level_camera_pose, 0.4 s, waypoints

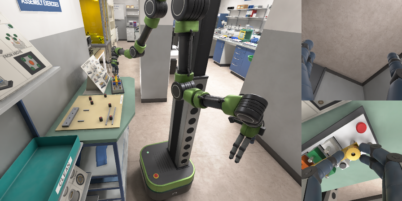R -362 548 1477, 0 100 0, 17 0 99, 26, tips 0 -22 146, 12 21 147, -12 21 147. L 399 479 430, 6 100 -4, 81 -2 59, 126, tips 0 75 145, 12 -74 147, -12 -74 147. Base. Camera 649, 1 51 86, 100 -2 0
R409637619500600500517500599026t500500500i500500500m500500500 L600620357506600496581498559126t500500500i500500500m500500500 B500500500

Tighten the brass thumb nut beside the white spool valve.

R410637620500600500519500598016t500505500i500495500m500495500
